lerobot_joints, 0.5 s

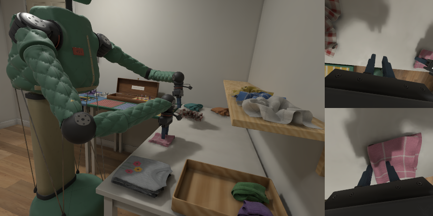R joints 49 19 -72 99 -129 98 74, 670 74 794, 0 -2 -100, -5 -100 2, 39. L joints 39 63 -49 117 -113 81 45, 680 355 917, 17 -14 -98, -2 -99 14, 20. Torso joints 751. Base. Camera 931 -849 1213, -29 92 -25, 94 32 8
{"right_j1.pos": 48.8, "right_j2.pos": 19.2, "right_j3.pos": -71.6, "right_j4.pos": 99.1, "right_j5.pos": -128.5, "right_j6.pos": 98.0, "right_j7.pos": 73.6, "right_grip.pos": 35, "left_j1.pos": 39.4, "left_j2.pos": 63.0, "left_j3.pos": -49.1, "left_j4.pos": 117.1, "left_j5.pos": -112.9, "left_j6.pos": 81.0, "left_j7.pos": 44.9, "left_grip.pos": 18, "t1.pos": 750.9, "forward.pos": 0.0, "left.pos": 0.0, "turn_left.pos": 0.0}

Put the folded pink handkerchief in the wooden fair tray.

{"right_j1.pos": 48.7, "right_j2.pos": 19.7, "right_j3.pos": -71.7, "right_j4.pos": 99.4, "right_j5.pos": -128.7, "right_j6.pos": 97.7, "right_j7.pos": 73.4, "right_grip.pos": 26, "left_j1.pos": 39.4, "left_j2.pos": 63.0, "left_j3.pos": -49.1, "left_j4.pos": 117.0, "left_j5.pos": -112.9, "left_j6.pos": 81.0, "left_j7.pos": 44.9, "left_grip.pos": 18, "t1.pos": 750.7, "forward.pos": 0.0, "left.pos": 0.0, "turn_left.pos": 0.0}
